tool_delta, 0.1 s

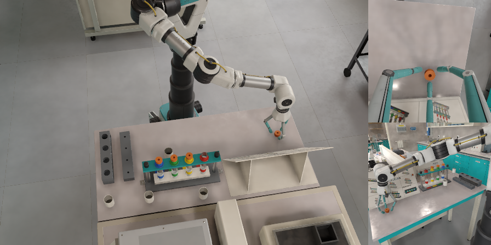R 482 1601 1014, 10 100 -2, 94 -10 -32, 46, tips 0 -30 199, 26 15 199, -25 15 199. Base. Camera 1624, 1 83 56, 100 -1 0

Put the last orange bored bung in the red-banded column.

R499500502499500500499t500501500i499499500m501499500
